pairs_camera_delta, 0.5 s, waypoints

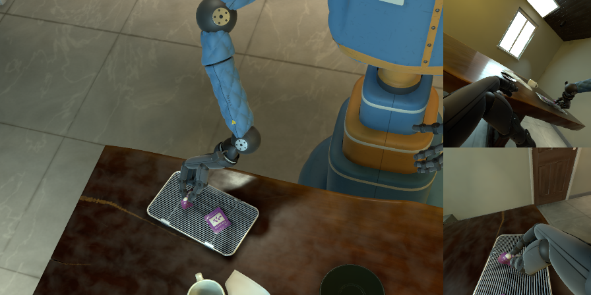R -82 121 1695, -28 93 25, -74 -37 56, 0, tips 17 39 123, 24 55 124, 6 44 67, -13 42 59. L 502 -10 1710, -93 14 33, 15 -70 70, 96, tips 17 13 122, 29 -106 123, 6 -107 125, -18 -107 121. Camera 2271, -9 -57 -82

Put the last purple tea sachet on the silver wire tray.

R: position x=+0 y=+1 z=+1 grip=+7 thumb thumb_x=+0 thumb_y=-9 thumb_z=+1 index index_x=+1 index_y=+8 index_z=+1 middle middle_x=+0 middle_y=+0 middle_z=+8 ring ring_x=+0 ring_y=-2 ring_z=+7 | L: position x=+0 y=+0 z=+0 rotation rx=+0.0 ry=+0.0 rz=+0.0
